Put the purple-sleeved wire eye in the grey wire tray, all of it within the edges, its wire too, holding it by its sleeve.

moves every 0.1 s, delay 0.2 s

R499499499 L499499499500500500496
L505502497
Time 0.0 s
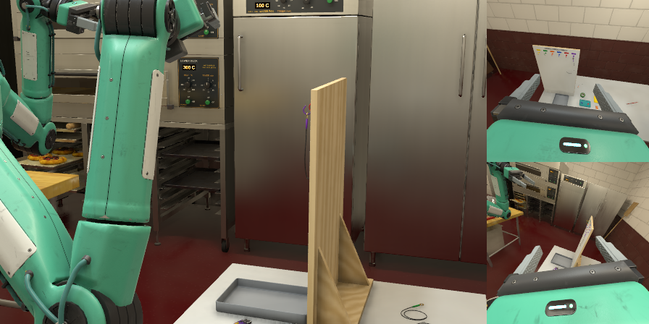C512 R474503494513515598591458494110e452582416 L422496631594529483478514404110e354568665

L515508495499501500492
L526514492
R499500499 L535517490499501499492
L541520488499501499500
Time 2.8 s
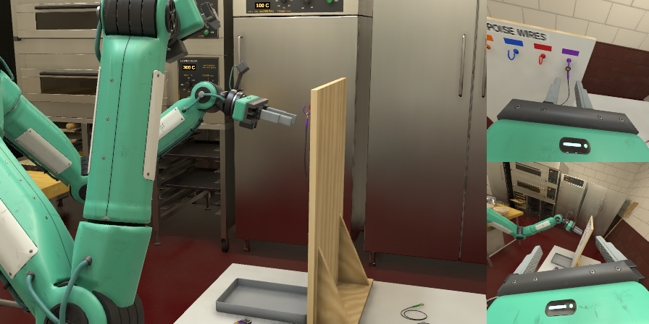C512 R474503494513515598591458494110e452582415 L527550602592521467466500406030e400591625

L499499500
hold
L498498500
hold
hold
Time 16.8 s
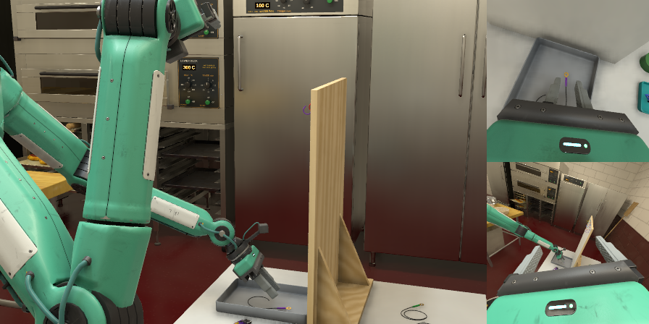C512 R474503494513515598591458494110e452582415 L518665626569572487481500402030e393587637

L477462503498500491500
L479467503498500492500
L481472503499501493500
L487481501499501495500
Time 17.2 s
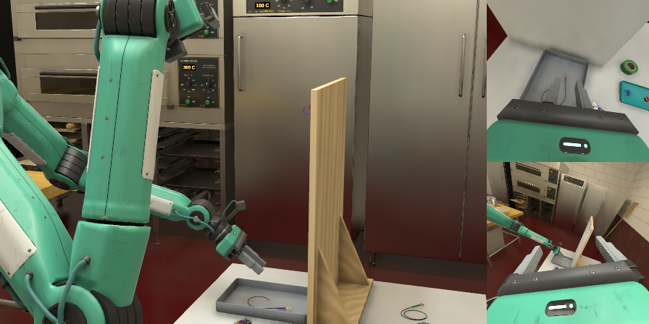C512 R474503494513515598591458494110e452582415 L509648627577562486482500402030e376586646

L494490500
hold
hold
hold
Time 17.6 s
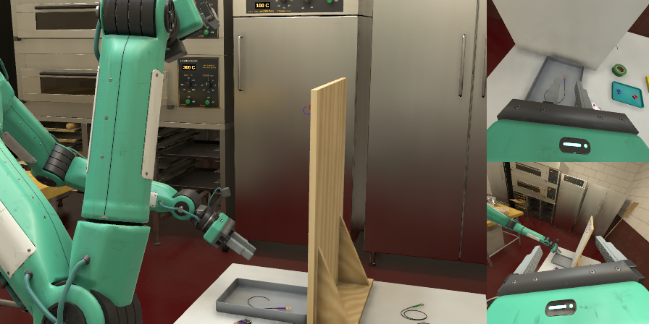C512 R474503494513515598591458494110e452582415 L504642628580557484481500402030e371586649

hold
hold
L499500500
hold
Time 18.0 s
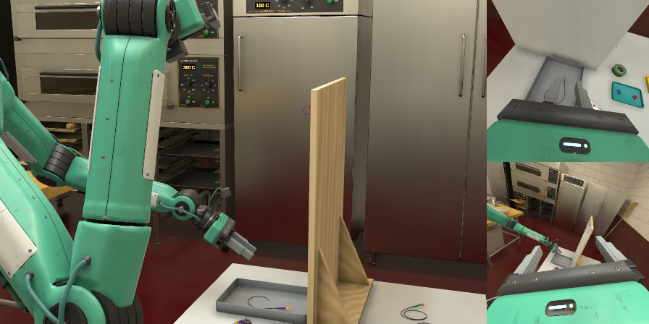C512 R474503494513515598591458494110e452582415 L505642628580557484481500402030e371586649

hold
hold
hold
hold
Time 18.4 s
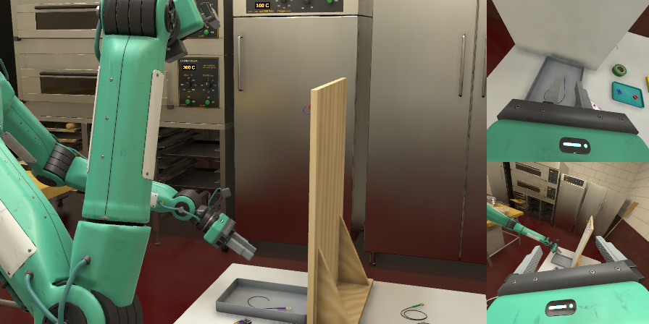C512 R474503494513515598591458494110e452582415 L505642628580557484481500402030e371586649

hold
hold
hold
hold
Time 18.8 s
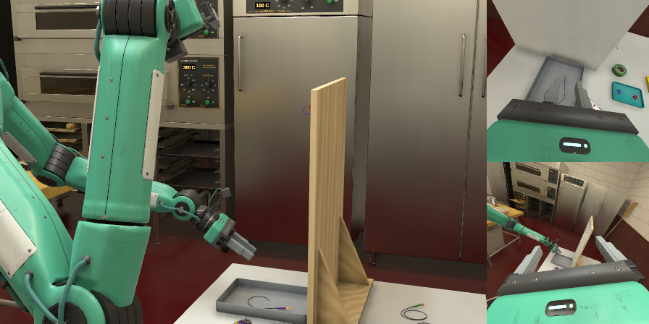C512 R474503494513515598591458494110e452582415 L505642628580557484481500402030e371586649

hold
hold
hold
hold
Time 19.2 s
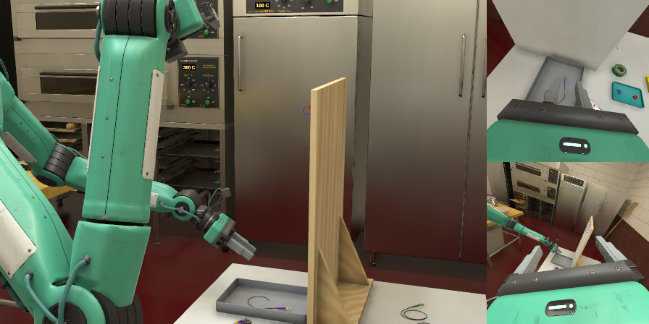C512 R474503494513515598591458494110e452582415 L505642628580557484481500402030e371586649

done
